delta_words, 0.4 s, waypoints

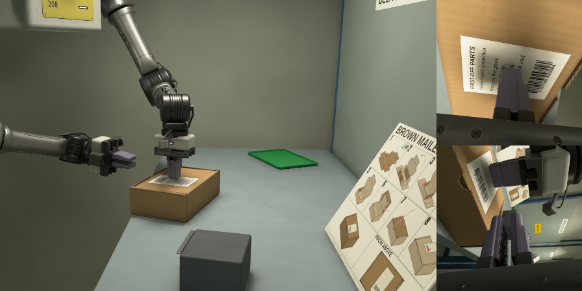R -231 315 1180, 94 9 -34, 9 -100 -3, 9. L -108 340 1166, 0 100 0, -94 0 33, 0. Base. Camera 1253, 0 22 98, 100 -2 0

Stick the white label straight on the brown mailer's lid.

R left 37 up 51 near 49 tipaway 0 open 1 L right 1 down 12 tipaway 0 B500500500
